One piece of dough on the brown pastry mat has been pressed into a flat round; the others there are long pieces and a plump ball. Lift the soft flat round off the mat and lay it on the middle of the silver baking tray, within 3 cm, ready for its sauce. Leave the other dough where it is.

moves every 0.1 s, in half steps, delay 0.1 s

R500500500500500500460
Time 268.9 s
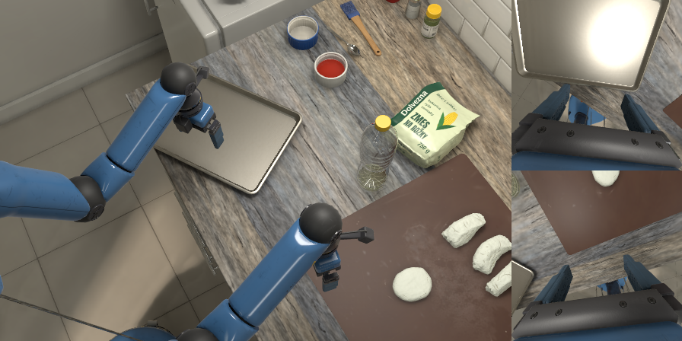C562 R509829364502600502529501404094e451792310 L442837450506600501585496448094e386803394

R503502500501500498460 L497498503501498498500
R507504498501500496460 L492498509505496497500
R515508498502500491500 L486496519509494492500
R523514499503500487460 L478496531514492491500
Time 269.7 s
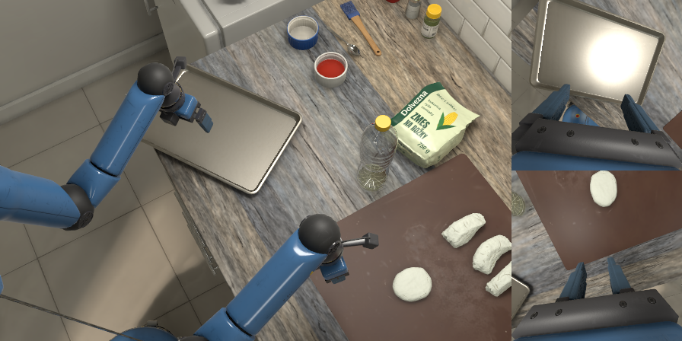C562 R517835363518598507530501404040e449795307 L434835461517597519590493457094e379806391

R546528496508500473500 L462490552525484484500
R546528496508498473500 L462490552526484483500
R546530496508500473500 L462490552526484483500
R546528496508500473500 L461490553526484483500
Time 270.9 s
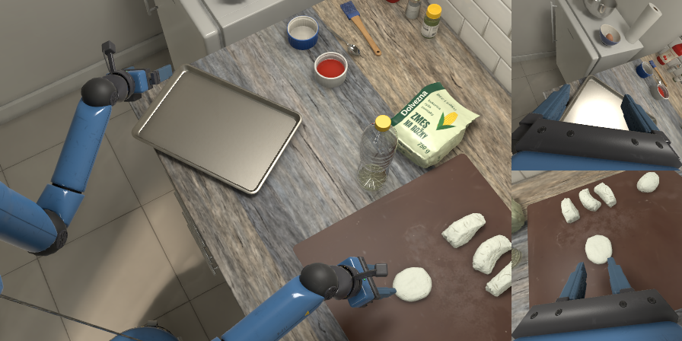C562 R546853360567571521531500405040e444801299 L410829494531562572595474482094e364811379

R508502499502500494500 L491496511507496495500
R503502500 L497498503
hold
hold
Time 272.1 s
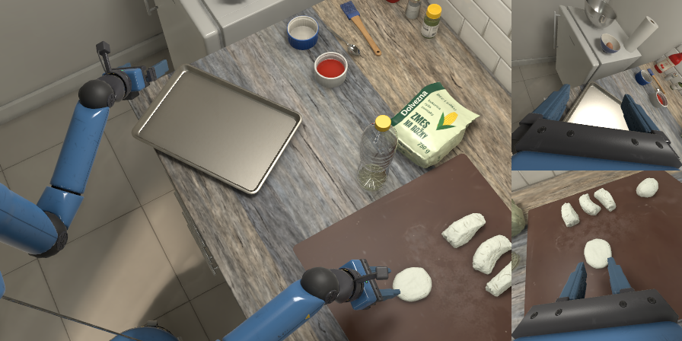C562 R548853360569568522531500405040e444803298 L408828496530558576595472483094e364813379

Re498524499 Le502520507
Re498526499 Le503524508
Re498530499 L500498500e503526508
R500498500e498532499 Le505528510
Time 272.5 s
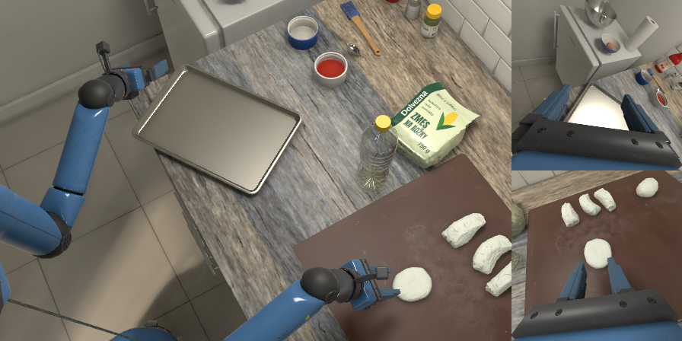C562 R548853360569568523531500405040e444808298 L408828496530558576595472483094e364818380

Re498534499 Le504530511
Re500534500 Le505532512
Re502536501 Le507534514
Re502538501 Le507536517
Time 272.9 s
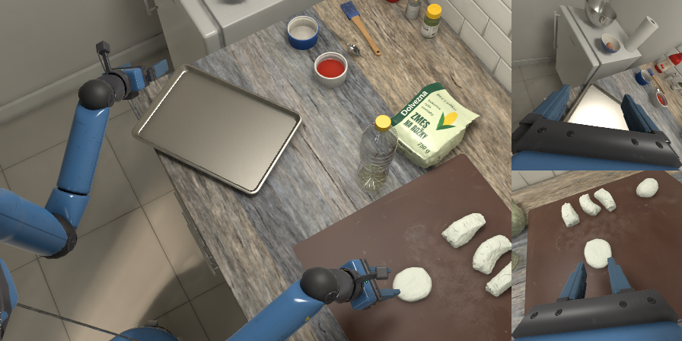C562 R548853360569568522531500405040e444815298 L408828496530558576595472483094e365824382

R500498500e503540503 L500498500e508536518
Re503538503 Le507536519
Re505538504 Le507536519
Re505538504 Le508536521
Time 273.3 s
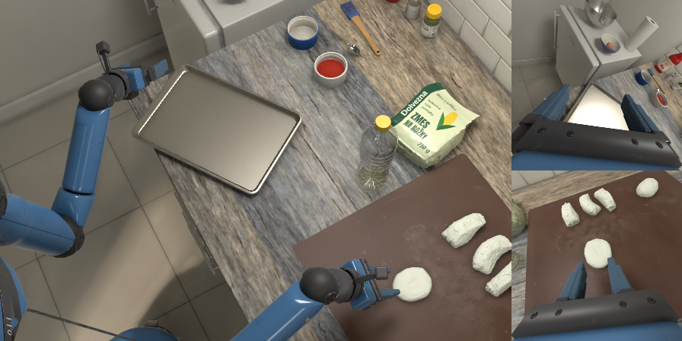C562 R548853360569568523531500405040e444824298 L408828496530558576595472483094e366833386

Re506538505 Le508536521
Re506536505 Le509534524
Re506536505 Le509532524
Re508534507 Le510532525
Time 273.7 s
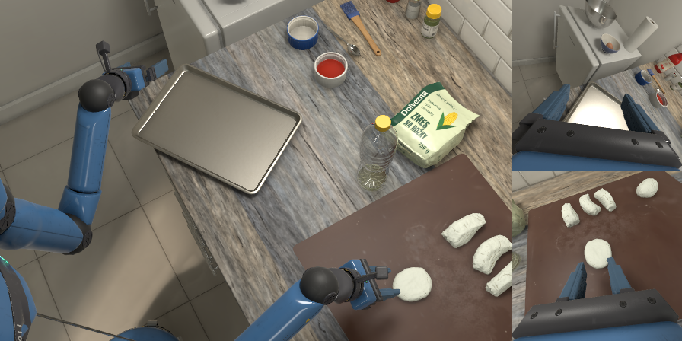C562 R548853360569568523531500405040e446832299 L408828496530558576595472483094e368840391

Re508534507 Le510532525
Re509534508 Le510530525
Re509534508 Le510530525
Re509532508 Le510530528
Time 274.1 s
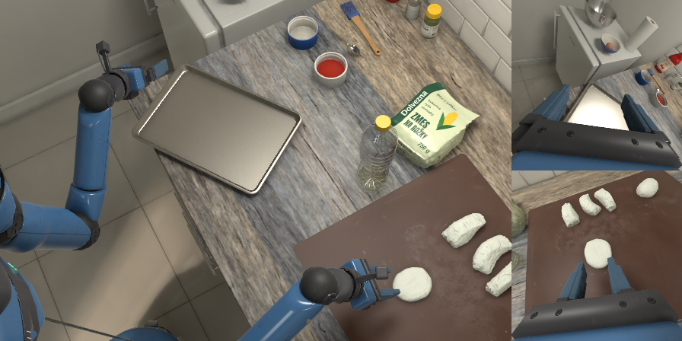C562 R548853360569568523531500405040e448840301 L408828496530558576595472483094e370848396

Re511532509 Le510528528
Re511532509 Le512526529
Re511532509 Le512526529
Re511530509 Le512526529
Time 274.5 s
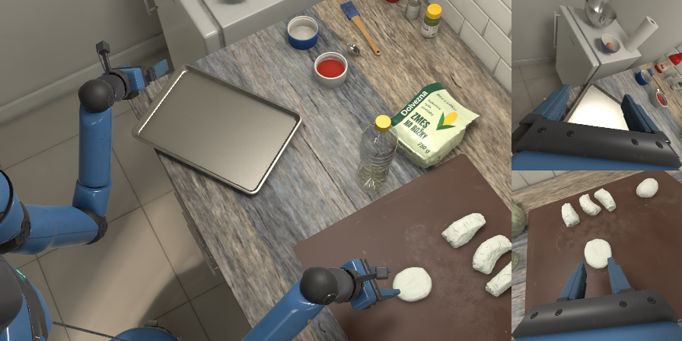C562 R548853360569568523531500405040e450847303 L408828496530558576595472483094e372854402

R500500500e512530511 Le512524529
Re512530511 Le512524529
Re512528511 Le512522529
Re511524509 L500500500e510518525
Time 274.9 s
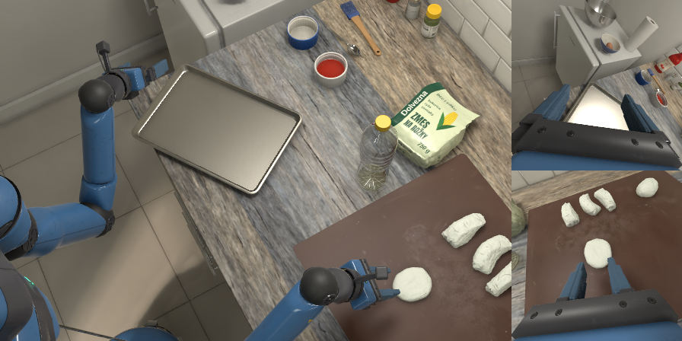C562 R548853360569568522531500405040e453854305 L408828496530558576595472483094e375859409

Re509520508 Le508514521
Re508516507 Le507512517
Re506514505 L498500499e505510515
Re505512504 Le505508512
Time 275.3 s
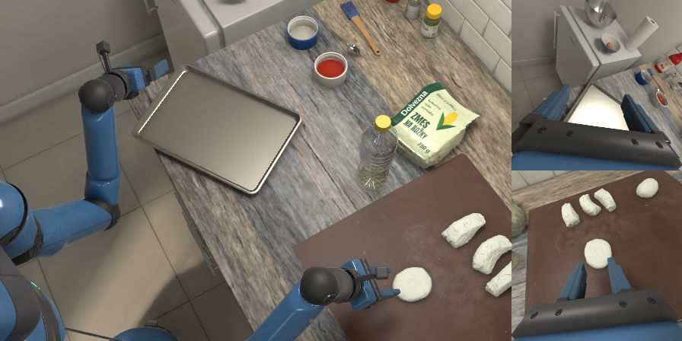C562 R548853360570568523531500405040e455858306 L408828496530558576595472483094e376863414

R500502500e505510504 Le505508510
Re503508503 L500500500
hold
hold
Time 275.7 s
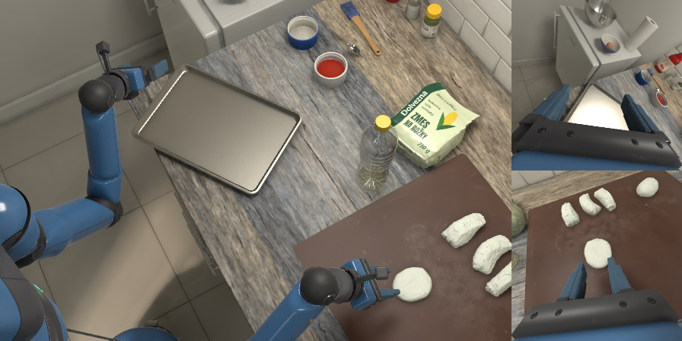C562 R548853360569568522531500405040e456860307 L408828496530558576595472483094e377864416

hold
hold
R509506502
R522512506
R536520510
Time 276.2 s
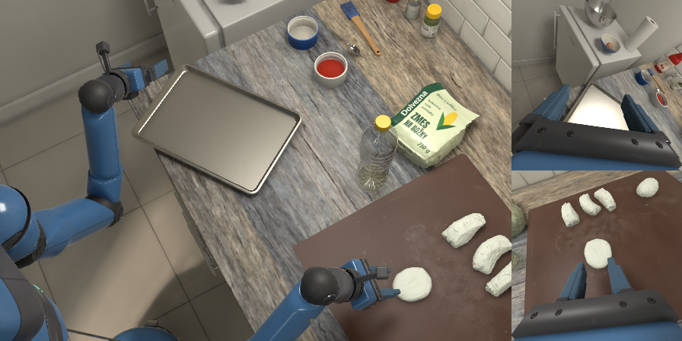C562 R548854361569568522531500405040e456860307 L408828496530558576595472483094e377865416

R545528513
R546530514
R542528513
R532522509
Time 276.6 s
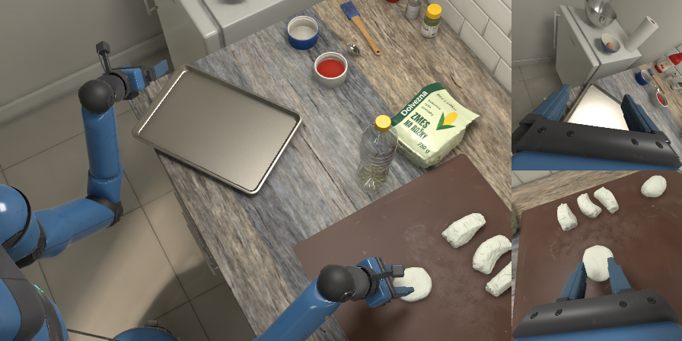C562 R558860363569569522531500405040e460857308 L408828496530558576595472483094e377865416

R522520506
R516522503
R513524503
R510524504
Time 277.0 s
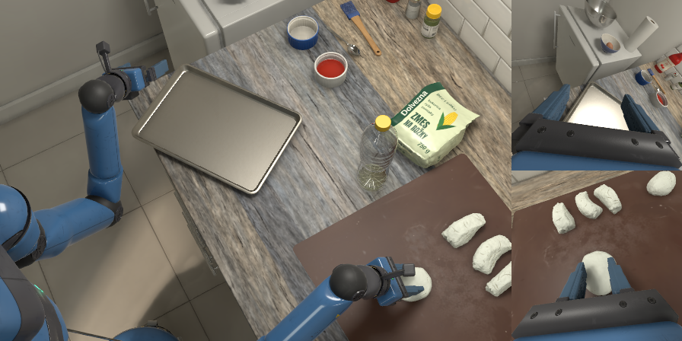C562 R563865365569569522531500405040e462855309 L408828496530558576595472483094e377865416

R507522501
R504516501
hold
hold
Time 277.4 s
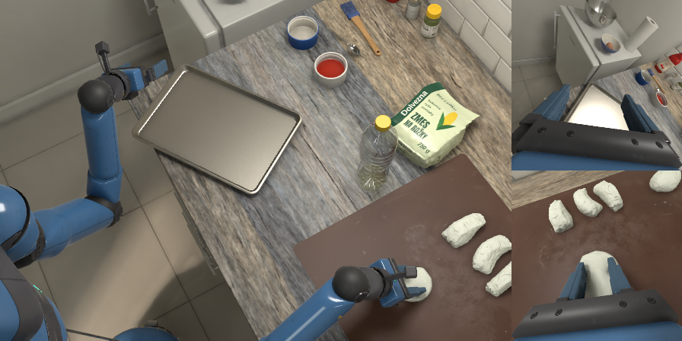C562 R565868366570568523531500405040e463855309 L407828496531558576595472483094e377865416

R501508498500500500493
hold
hold
R500508500499500502504
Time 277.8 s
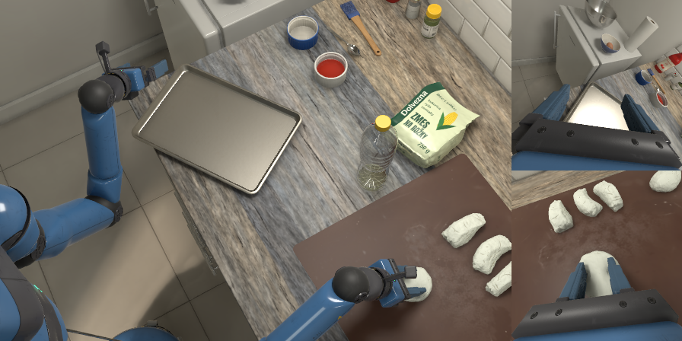C562 R565868365570568523531500405040e462855309 L408828496530558576595472483094e377865416

R502508501499500502493
hold
R500506500
R500506500499500502504
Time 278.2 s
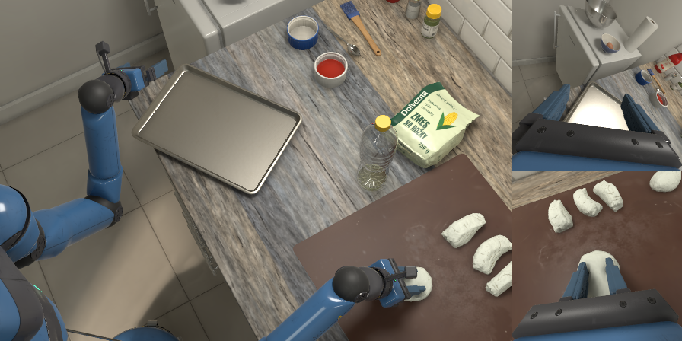C562 R565868366570568523530500405034e462855309 L408828496531558576595472483094e377865416

R500506500499500502493
hold
hold
hold
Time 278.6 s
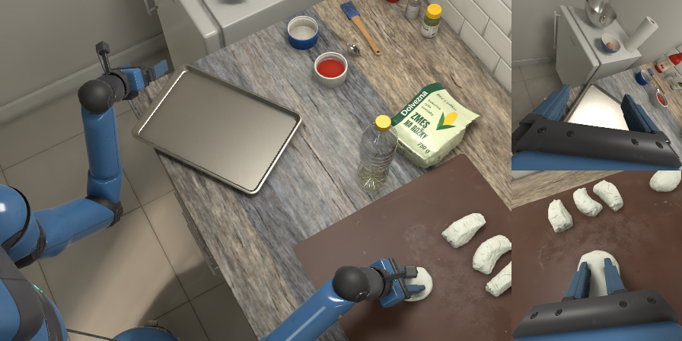C562 R565868366570568522530500405029e462855309 L408828496530558576595472483094e377865416

hold
R500506500500500500493
hold
R500506500499500502494
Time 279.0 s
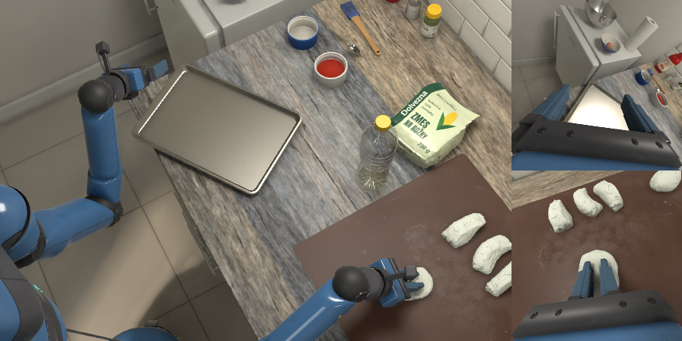C562 R565868366570568523530500405016e462855309 L408828496530558576595472483094e377865416

hold
R501506498499500502496
hold
R500506500499500502497
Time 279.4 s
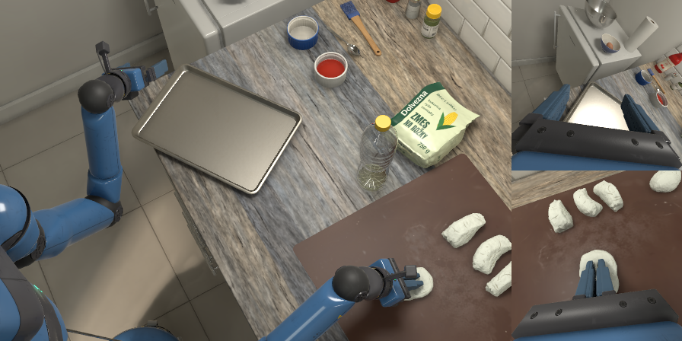C562 R565868366570568522530500405008e462855309 L408828496531558576595472483094e377865416

hold
R500508500500500500497
hold
hold
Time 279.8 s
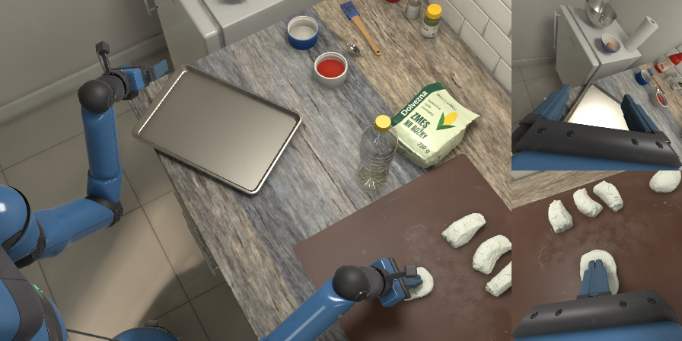C562 R565868366570568522530500405000e462855309 L408828496531558576595472483094e377865416

R498504499
R500492500
R500476500
R493454505
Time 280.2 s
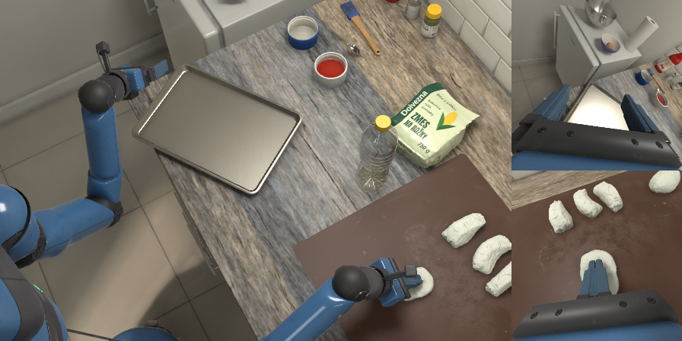C562 R565867366570568522530500405000e462855309 L408828496530558576595472483094e377865416

R485440511500498500500
R469442523500492500500
R458450535500486500500
R460466534500488500500
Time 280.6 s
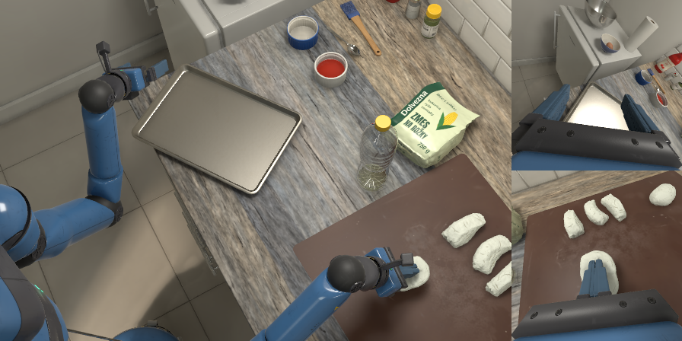C562 R560855369569568525534500406000e463852311 L408828496530558576595472483094e377865416

R470480525500492500500
R487490512
R497496503
hold
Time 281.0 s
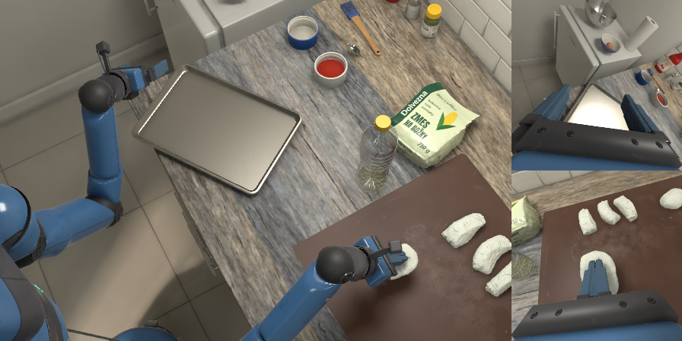C562 R555851374568568528539500408000e462852314 L408828496530558576595472483094e377865416

R498500499
R496500502
R486498509500498500500
R473496522500494500500
R453494538501490498500
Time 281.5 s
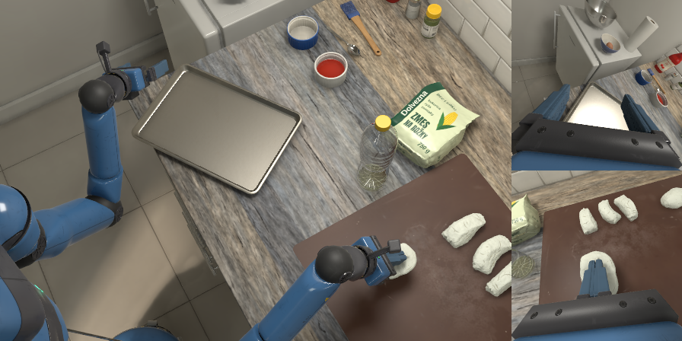C562 R554852375567568529540500408000e461852314 L408828496530558576595472483094e377865416

R434494554501488498500
R422494562501486498500
R418494566501486498500
R415494569501484498500
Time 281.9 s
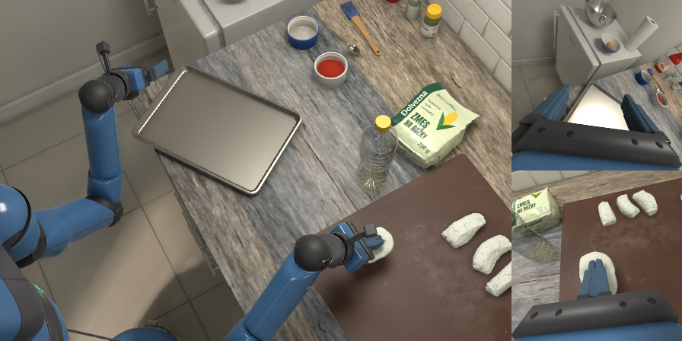C562 R541851385565567535548500412000e455855317 L408828496530558576595472483094e377865416

R415494569501484498500
R416496568501486498500
R418494569501486498500
R419494570501484498500
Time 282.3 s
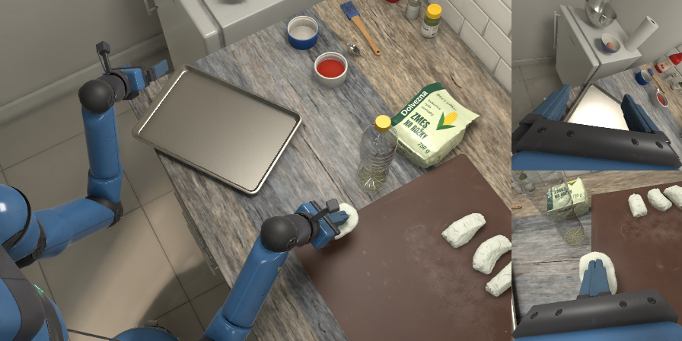C562 R522850401562566543557500418000e447856322 L408828496530558576595472483094e377865416

R421496572501484498500
R420498573501484498500
R420498573501484498500
R421498574503482500500
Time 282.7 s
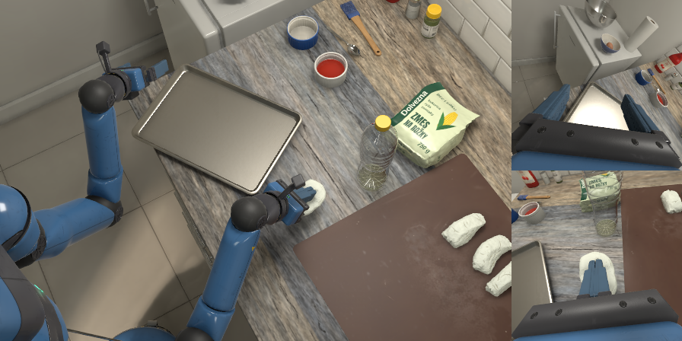C562 R504849417557565550566500425000e440855328 L408828496530558576595472483094e377865416

R423500576503480500500
R424502577503480500500
R426502578501480498500
R426502578503482497500
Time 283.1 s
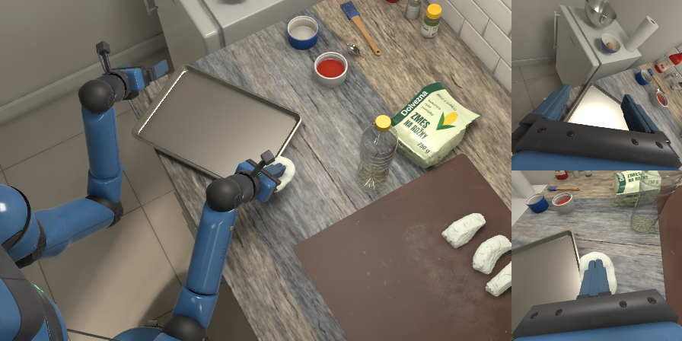C562 R487849434550564559576500435000e434852334 L408828496530558576595472483094e377865416

R427502580504482498500
R427504580503480500500
R427504580503480500500
R427504580503482500500
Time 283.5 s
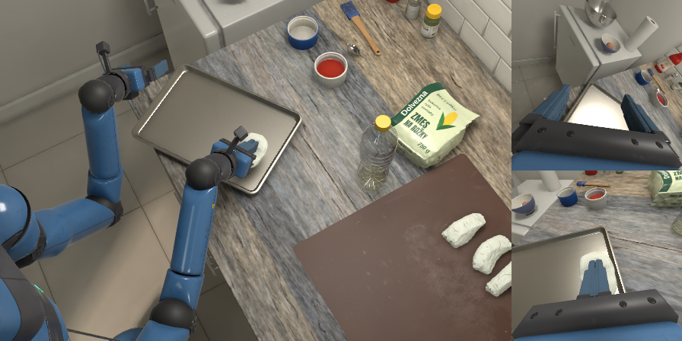C562 R471850451541562566585500447000e428846341 L408828496530558576595472483094e377865416

R431504578501482498500
R442504566501480498500
R454504550504480498500
R464510538503488500500
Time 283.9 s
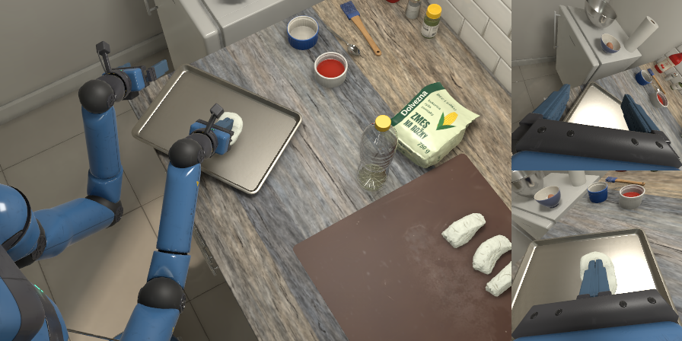C562 R456852468532561572591500459000e424836349 L408829496530558576595472483094e377865416

R475516529
R485512517
hold
hold
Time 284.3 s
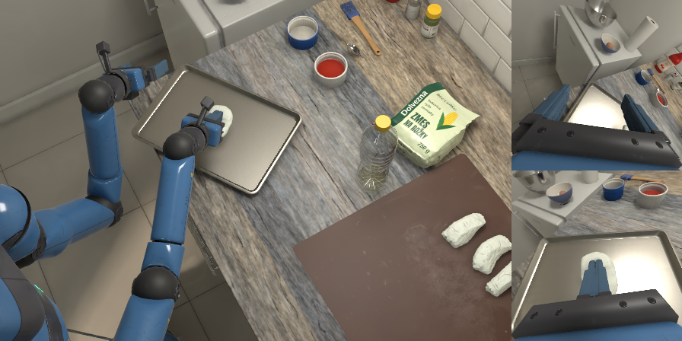C562 R450855475529561574593500464000e422830353 L408828496530558576595472483094e377865416

hold
hold
hold
R497508503500496500500
